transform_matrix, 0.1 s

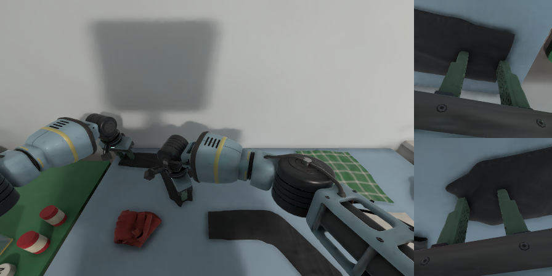R 503 93 821, 0 0 -100, 87 50 0, 38. L 677 360 821, 20 -1 -98, 10 99 1, 37. Base. Head 0 40. Camera 192 0 1337, 77 0 -64, 0 -100 0
right matrix: -0.496 0.869 0.003 0.503 0.869 0.496 0.003 0.093 0.002 0.004 -1.000 0.821; gripper: 0.038
left matrix: -0.973 0.104 0.205 0.677 0.103 0.995 -0.015 0.360 -0.205 0.007 -0.979 0.821; gripper: 0.037
base: 0.000 0.000 0.000
head: 0.001 0.698

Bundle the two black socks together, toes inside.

right matrix: -0.495 0.869 0.003 0.503 0.869 0.495 0.003 0.093 0.002 0.004 -1.000 0.818
left matrix: -0.973 0.104 0.205 0.677 0.103 0.995 -0.014 0.360 -0.205 0.007 -0.979 0.818
